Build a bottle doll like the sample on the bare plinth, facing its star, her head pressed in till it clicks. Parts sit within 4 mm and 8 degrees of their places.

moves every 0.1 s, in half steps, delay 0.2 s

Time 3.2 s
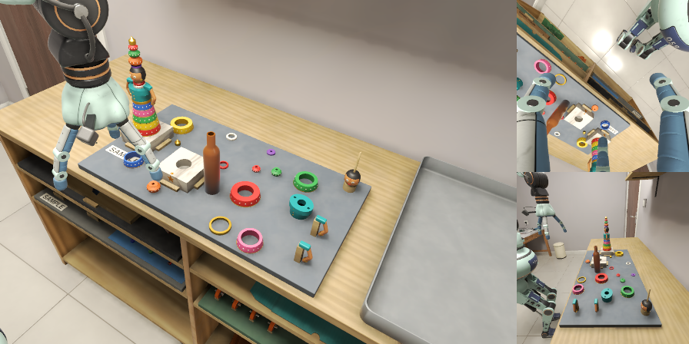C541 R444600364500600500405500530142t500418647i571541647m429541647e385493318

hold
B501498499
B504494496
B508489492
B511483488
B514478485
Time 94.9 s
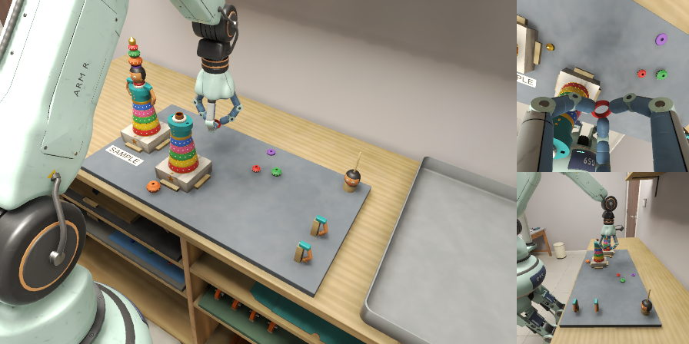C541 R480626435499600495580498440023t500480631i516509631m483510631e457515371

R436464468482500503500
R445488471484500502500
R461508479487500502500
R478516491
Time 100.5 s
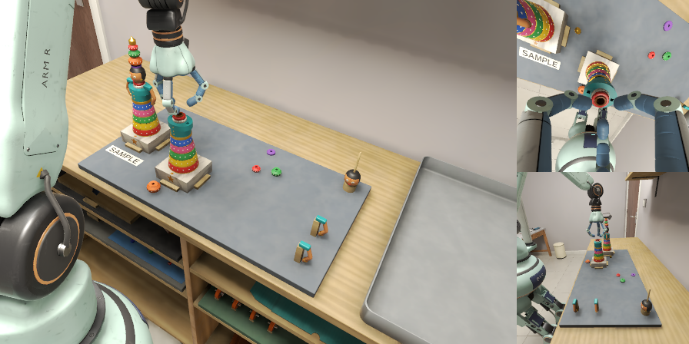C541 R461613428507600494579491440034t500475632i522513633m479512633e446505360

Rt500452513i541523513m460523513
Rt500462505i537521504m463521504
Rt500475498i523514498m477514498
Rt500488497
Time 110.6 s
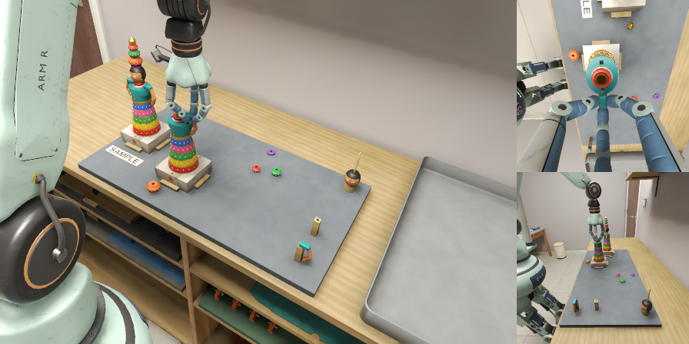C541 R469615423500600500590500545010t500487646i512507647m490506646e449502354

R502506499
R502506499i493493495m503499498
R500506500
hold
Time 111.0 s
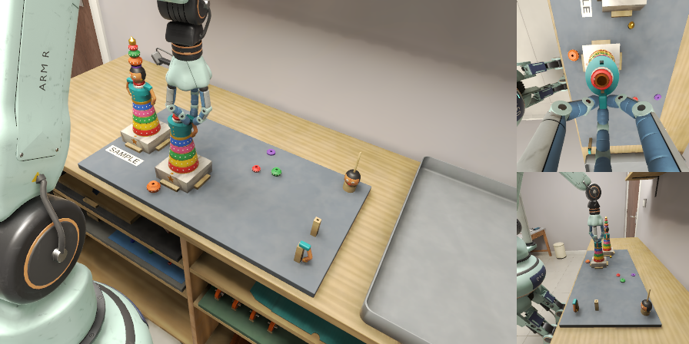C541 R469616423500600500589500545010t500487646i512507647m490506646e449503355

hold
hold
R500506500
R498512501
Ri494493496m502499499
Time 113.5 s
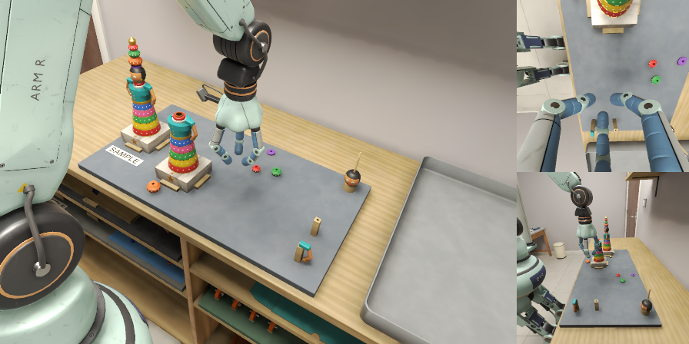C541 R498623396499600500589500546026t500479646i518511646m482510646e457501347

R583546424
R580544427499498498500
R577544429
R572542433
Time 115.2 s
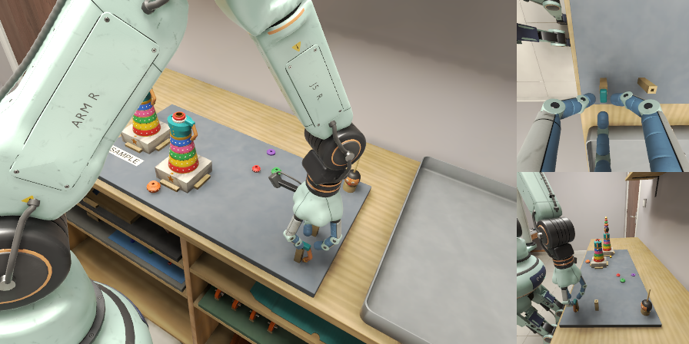C541 R533645362500600500588500548026t500479646i518511646m482510646e484512344

R499512498
hold
hold
hold
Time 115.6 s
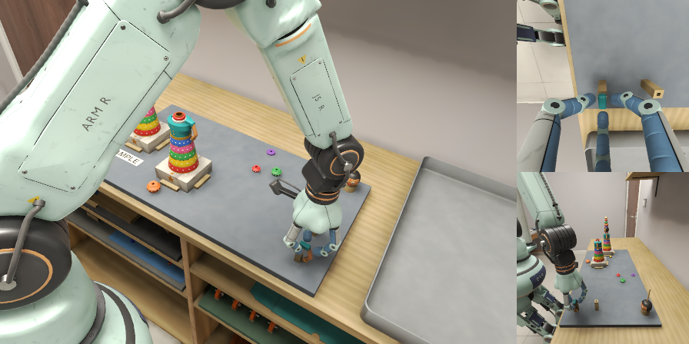C541 R534649362500600500588500547026t500479646i518511646m482510646e488515345

Rt500504500i496497500m503498500
hold
Rt500504500
Rt500504500i496497500m503498500
Rt500504500i496498500m503498500
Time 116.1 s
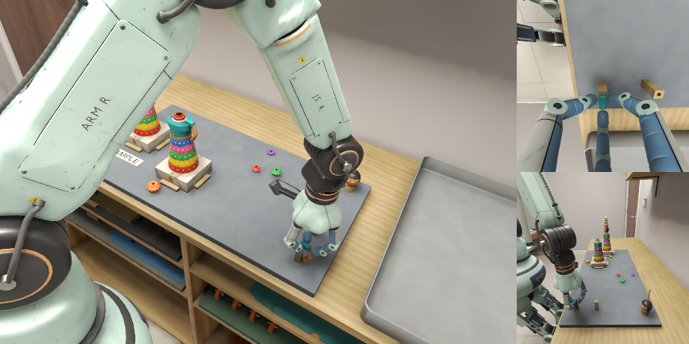C541 R534649362500600500588500547019t500482646i515509647m485509646e487515345

Rt500504500m503498500
Rt500501500i499499499m500500501
Rt500503498i495497497m503498498
Rt500505497i493495496m505497497
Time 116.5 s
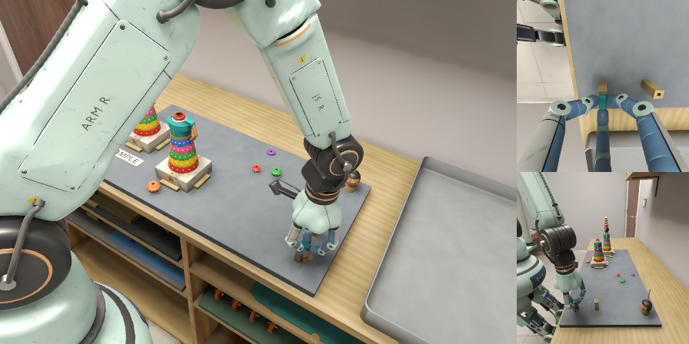C541 R534649362500600500588500547013t500485647i513508647m488507646e487515345

hold
R501490502t500505498i493495497m505497498
R500472500t500503499i496496498m502499499
R500454500
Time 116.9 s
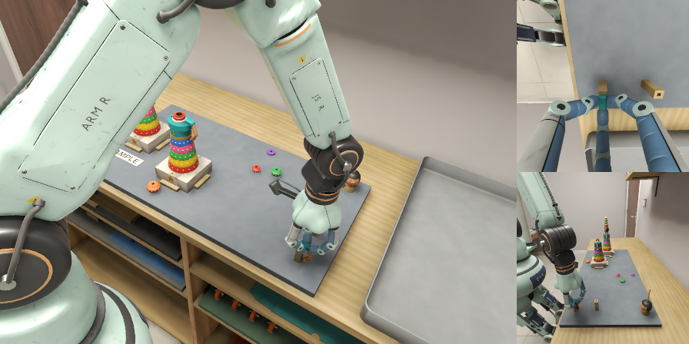C541 R534649362500600500588500547011t500486646i511507646m489506645e487515345

R500442500t500504499
R498424501
R497402502500496500500
R490388507500490500500
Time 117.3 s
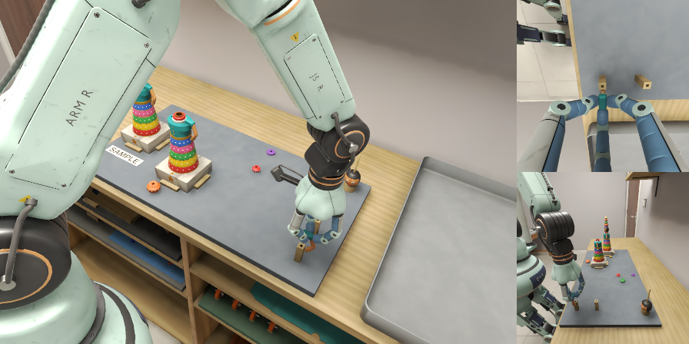C541 R534638362500600500588500547011t500486647i511507646m489506645e482511343

R484384515500482500500t500505498i495495497m503499499
R471388525500468500500t500505497m504498498
R458398537498454501500t500506497i494494496
R448410544498446501500
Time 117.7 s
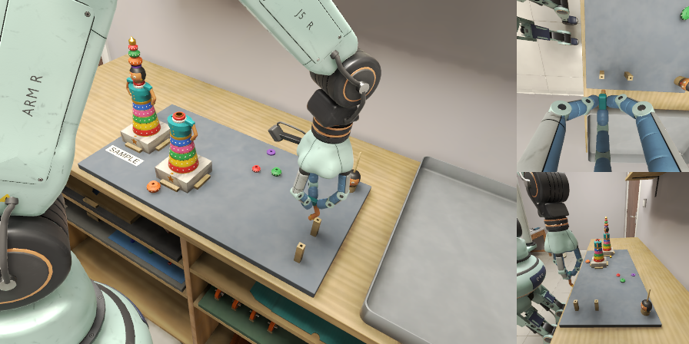C541 R531614365501600500583499556011t500486647i511507646m489506645e469502337

R442424549500440503500
R440438550501436502500
R442448552501436502500
R442456552500436500500
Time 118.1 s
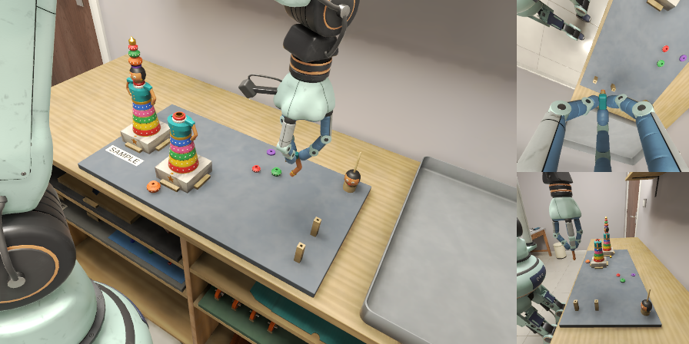C541 R520596374500600500553500585011t500486646i511507646m489506645e455496333

R442462552500436500500
R440464550500436503500t500505498i496494497m502499499
R440468550500438503500i495494497m503498499
R442470552501436502500
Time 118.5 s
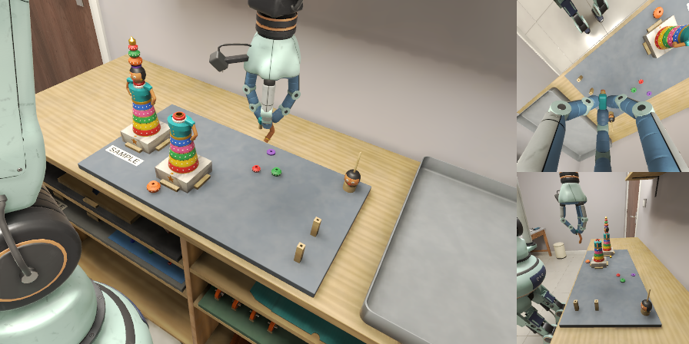C541 R507587385501600500508500600011t500486646i511507646m489506645e447494330

R442474549500438500500
R440476550500436500500t500506497
R440478550501436502500t500504498i496495498m501500500
R442480549501438502500t500505498
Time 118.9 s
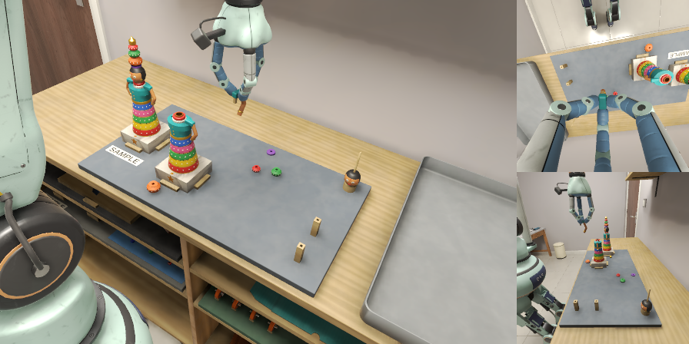C541 R494580396501600500461501592011t500486646i512507646m489506646e445494330

R443484551501438502500t500504498
R442486552500436500500
R440490550500436500500t500505498i496494497
R442492549501438502500m501499499
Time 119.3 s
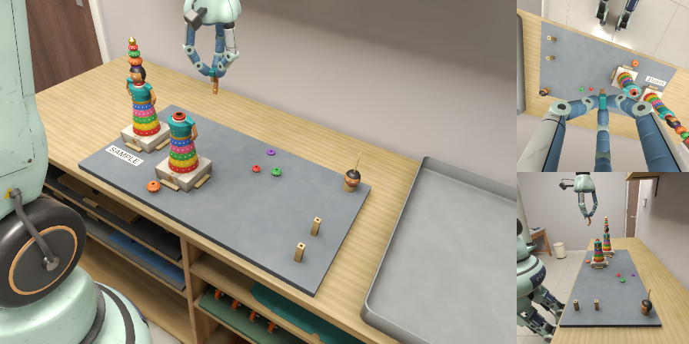C541 R482576407500600500423500563011t500486646i512507647m489507646e444494331

R440496550500438503500i495494497m502498499
R440500550500436500500
R440506550501436502500
R442516549501438502500t500506497i494494496m503498498
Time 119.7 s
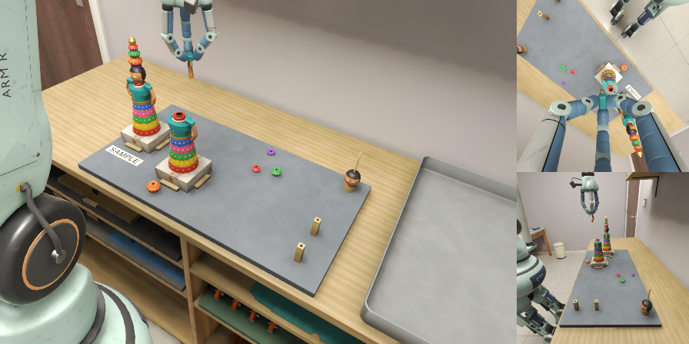C541 R469575418500600499402500521011t500486646i512507647m489506646e444495337

R442530549500438500500i495494497m502499499
R447550546500442500500i494494496
R455576539501450502500i494493496m502498499
R469594529501466502500
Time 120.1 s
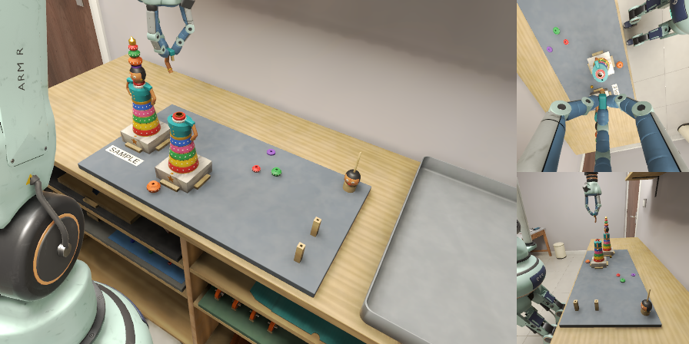C541 R457579429501600499403500474011t500486646i512507647m489506646e444498345

R481604517501480502500
R490596507503490500500
R497580502
R500560500
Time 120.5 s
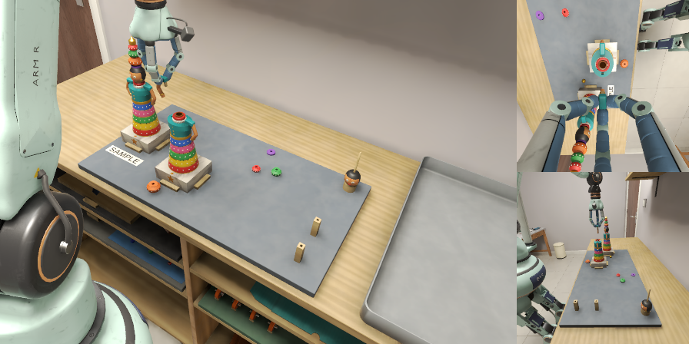C541 R451600435500600499412500453011t500486646i512506647m489506646e443502355

R500542500500500500500t500505498i495494497m501500500
R499524498t500504498i496495497
R500510500
R500502500
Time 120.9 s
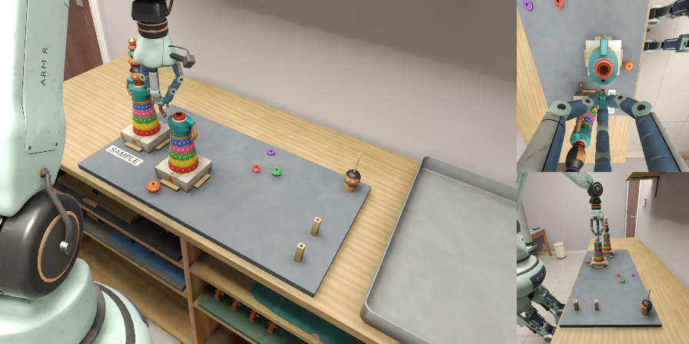C541 R450612435500600500412500452011t500486646i512506647m489506646e444505360

Rt500505498
hold
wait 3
R508504494500502500500
R517508489500504500500
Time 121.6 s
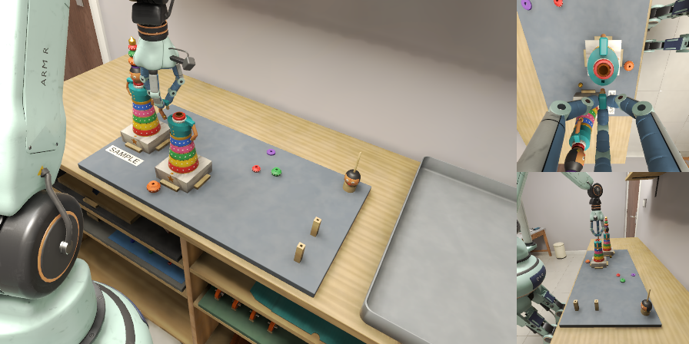C541 R450612435500600500412500452011t500486646i512507647m489507646e444505361

R517510489500504500500
R511510494
R503508498500502500500
R500506500
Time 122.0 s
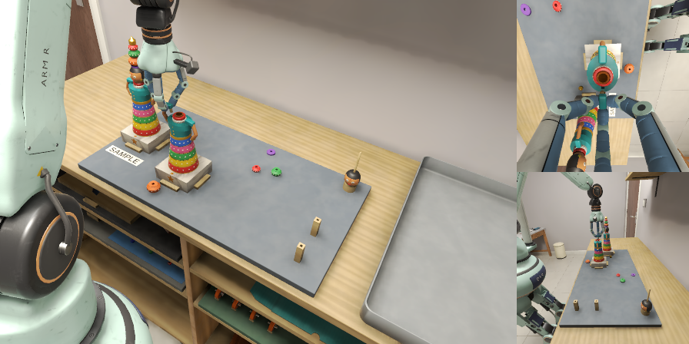C541 R453614433500600500411500454011t500486646i512507647m489507646e445505360

R498506501
R498506501
R498508501
R500508500
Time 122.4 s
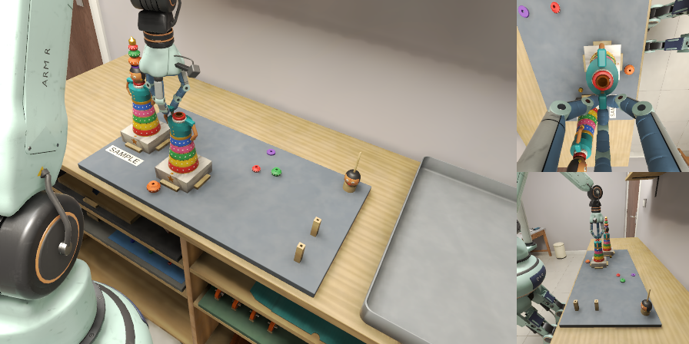C541 R453615433500600500411500455011t500486646i512507647m489507646e445505361

hold
hold
hold
R499506498500496500500
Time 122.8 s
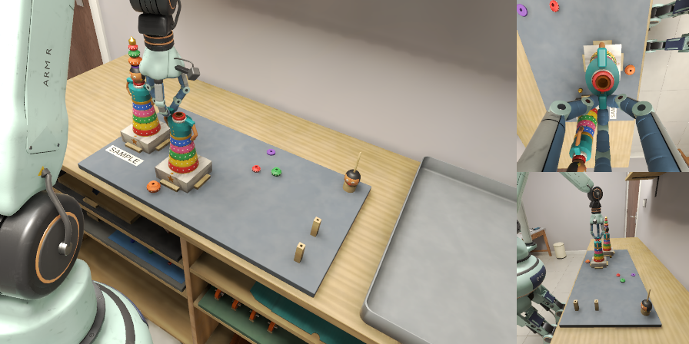C541 R453616433500600500411500454011t500486646i512507647m489507646e445506362

R499510498
R499508498500496500500
hold
hold
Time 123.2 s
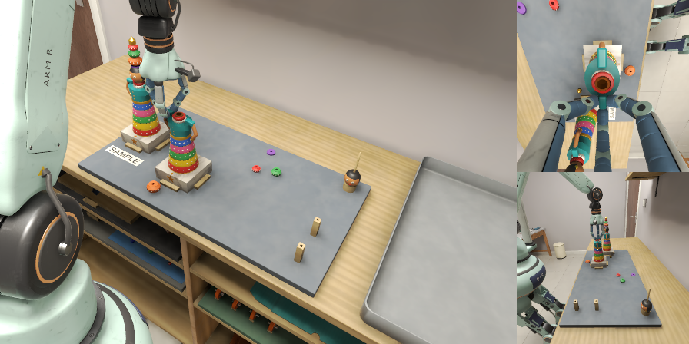C541 R453618433500600500412500453011t500486646i512507647m489507646e445506362

Rt500504498i497496498m500499499
Rt500501500i499499500m500499500
Rt500499500i501501500m499501500
Rt500497500i503502500m497502500
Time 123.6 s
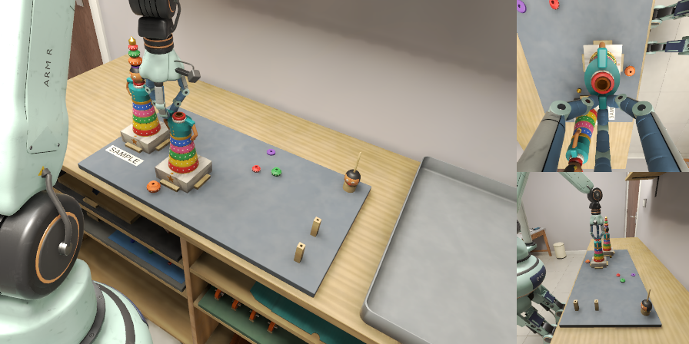C541 R453618433500600500412500452011t500486646i512507646m488506646e445506362

Rt500495500i505502500m495503500
R500500500t500482500i516509500m486508501
Rt500481500i519511500m483510501
Rt500483500
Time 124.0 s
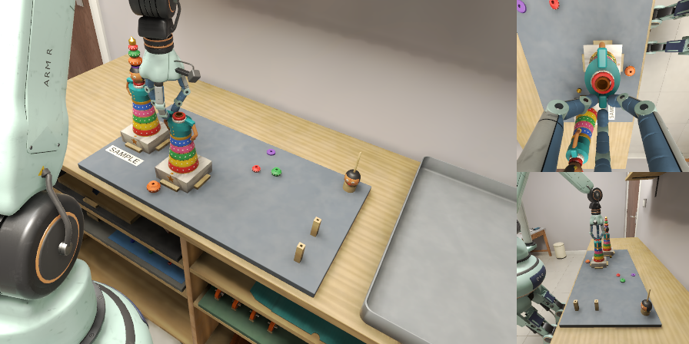C541 R453618433500600500412500452019t500482647i515508646m485508646e445506362

Rt500493500i508505500
Ri502501500
Rt500501500
hold
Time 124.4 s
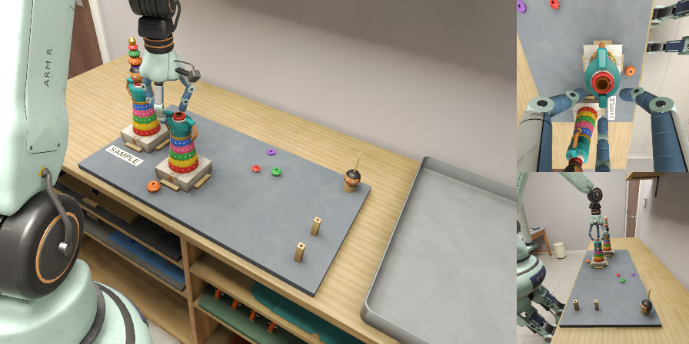C541 R453618433500600500412500452056t500463647i532518647m470517647e445506362

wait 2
R503494500
R504478499500502500500
R513460498500506500500
R544458495500518500500
R580464492500530500500
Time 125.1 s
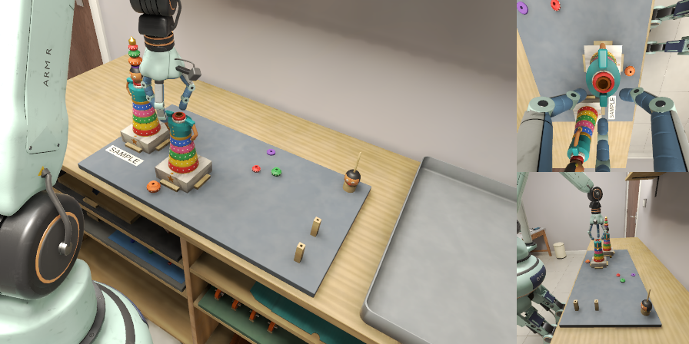C541 R453616433500600500412500453056t500464647i531518647m469518647e445505361

R604482489500538500500
R620494486500544500500
R626504487500548500500
R626512487499548498500
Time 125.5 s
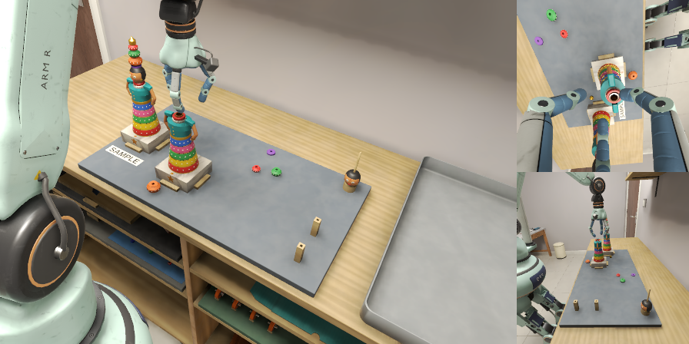C541 R468609431500600500404500471056t500464647i531518647m469518647e449504357

R625516486499548498500
R622520485499548498500
R622522485499546498500
R622524485499546498500
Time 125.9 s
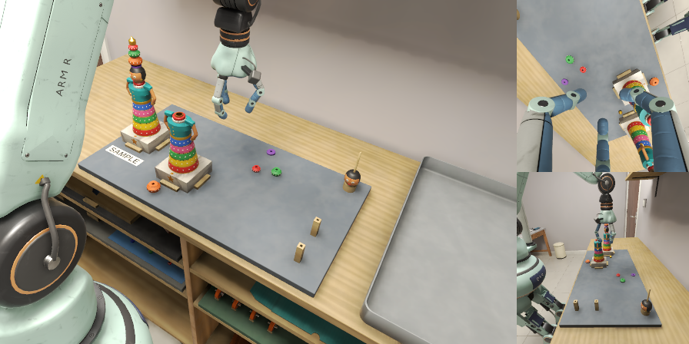C541 R495610428499600500400499506056t500464647i531518647m469518647e459508360

R620526486502546499500
R620530486502546499500
R620530486500546497500
R620532486499546498500
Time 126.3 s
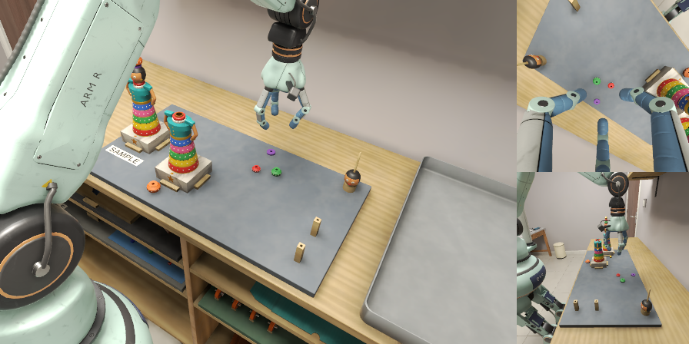C541 R521615425499600500408499540056t500464647i531518647m469518647e472516364

R619534488499546498500
R616536487500544497500
R604536489502540499500
R588534491502534499500
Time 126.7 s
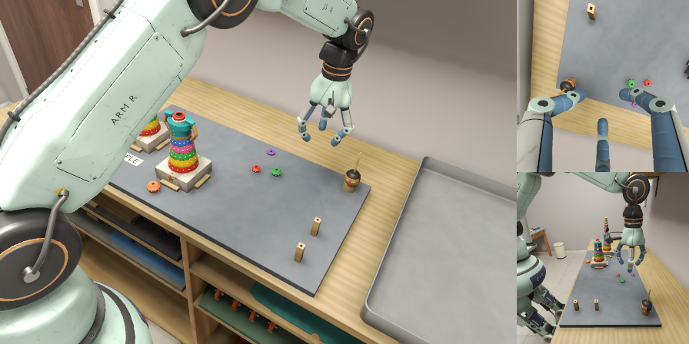C541 R547622421499600499428500569056t500464647i531518647m469518647e488530367

R568530491500526497500
R548528494500518497500
R524534499502510499500
R510540500
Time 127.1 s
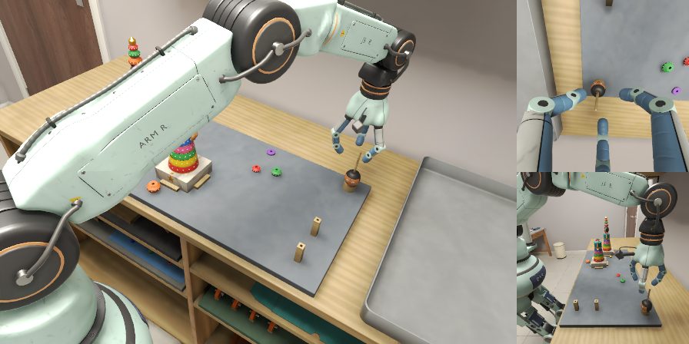C541 R567629419499600500448500585056t500464647i531518647m469518647e500547368

R501536502
R498530501
R498518501
R500506500
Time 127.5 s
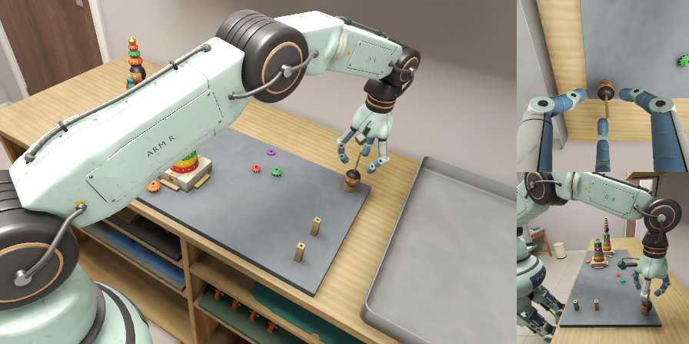C541 R570637419500600500452499588056t500464647i531518647m469518647e503553368

hold
hold
hold
R500494510
R501490517
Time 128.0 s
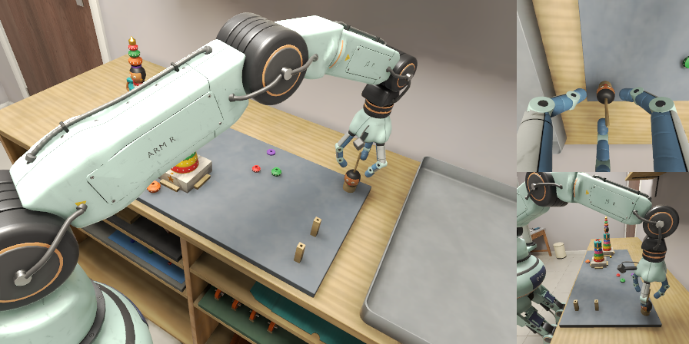C541 R570639419500600501452500588056t500464647i531518647m469518647e503553369

R501506517
R501526512
R501540504
R501544502
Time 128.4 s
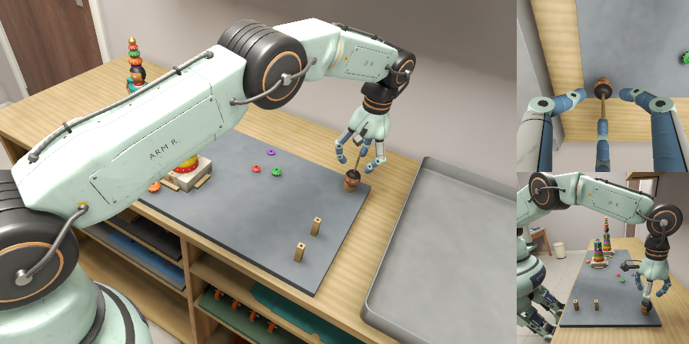C541 R570640422500600500452500588056t500464647i531518647m469518647e503556370

R500544500
R500540500
R500532500
R500522500
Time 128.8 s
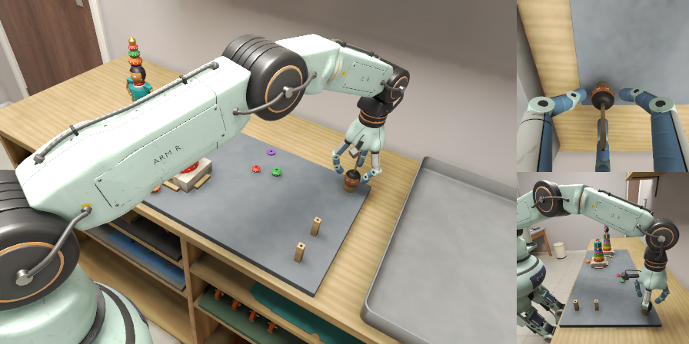C541 R571649422500600500452500588056t500464647i531518647m469518647e505561371

R500512500
hold
hold
hold
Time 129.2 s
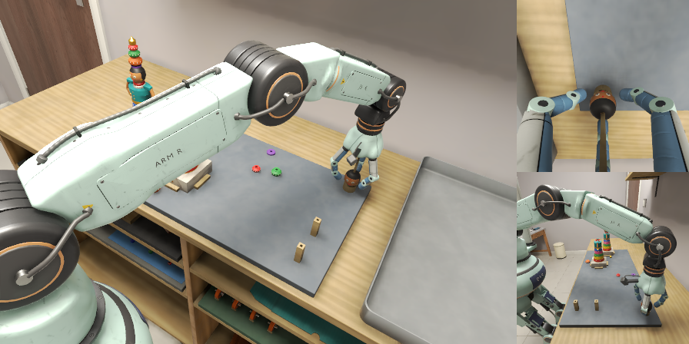C541 R571653422500600500452500588056t500464647i531518647m469518647e505564372

Rt500512500i490494500m510494500
Rt500507498i492495498m509495497
Rt500504500i497498500m504498500
Rt500504500i496498500m504498500
Rt500503501
Rt500504500
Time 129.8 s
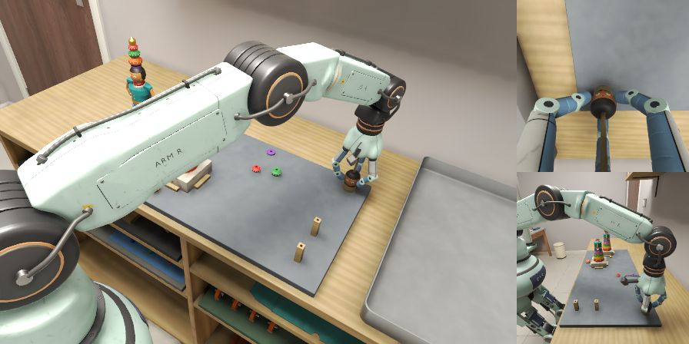C541 R571653422500600501452500588039t500472646i524514646m477513646e505564372

Rt500505498i494496497m507496497
Rt500513494i483490492m517490491
R500490500t500518492i478487488m523487487
R500472500t500515493i481489490m519489490
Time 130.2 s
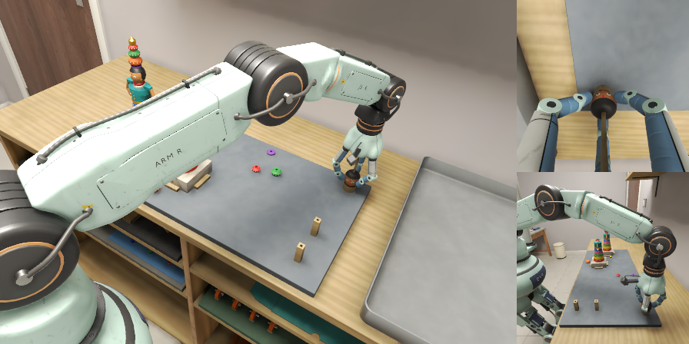C541 R571653422500600501452500588036t500474647i523513647m478513647e505564372

R498462501t500514494
R497462500i481490491m517490492
R484466499
R463464501
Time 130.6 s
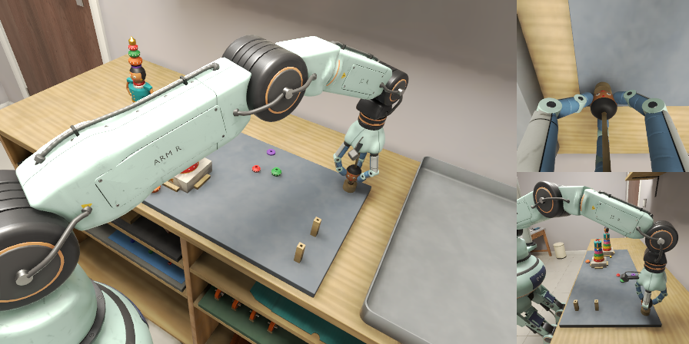C541 R570648422500600501452499588033t500476646i522513646m480512645e504561371

R435458504
R412454507
R398452505498500501500
R392452504
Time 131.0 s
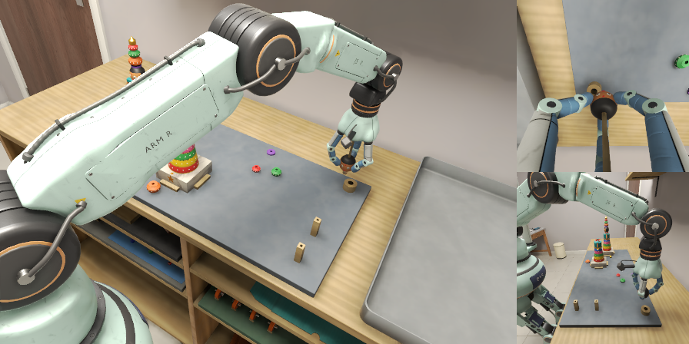C541 R563640423500600501452499588033t500476646i522513646m479512646e499548371

R391452505
R389452506
R392456507t500513495i482489491
R392456507
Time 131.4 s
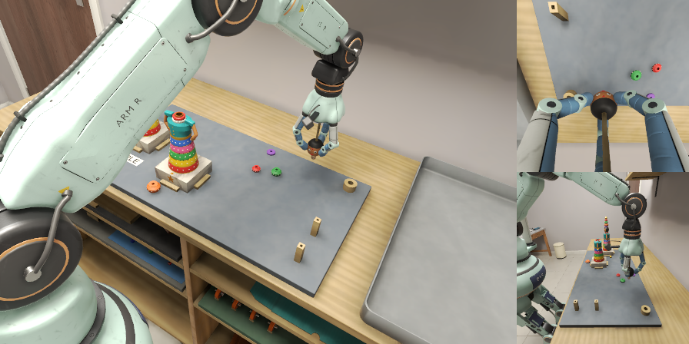C541 R540630424500600500452500588033t500476646i522513646m479512646e485529369

R389456506
R389456506
R389458506
R391458505
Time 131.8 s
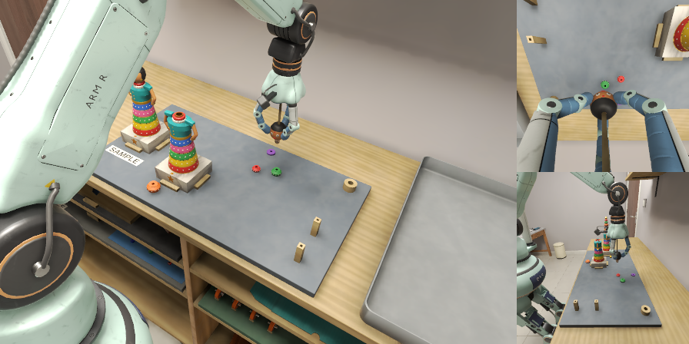C541 R516620425500600500452500588033t500475646i522513646m479512646e470515364

R391458505i482490491m516491492
R391458505
R391458505
R396460506
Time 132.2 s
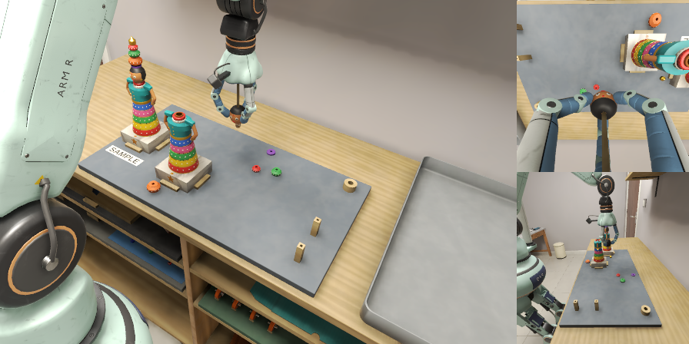C541 R492611426501600500452500588033t500475646i522513646m479512646e458507359

R409466506
R424472505
R442480504
R461486502
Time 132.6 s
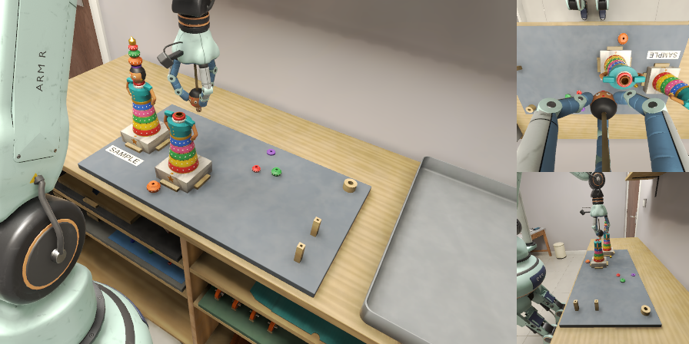C541 R470603427501600500452500588033t500475646i522513646m479512646e449502353

R478492501
R493498500
hold
R500500500
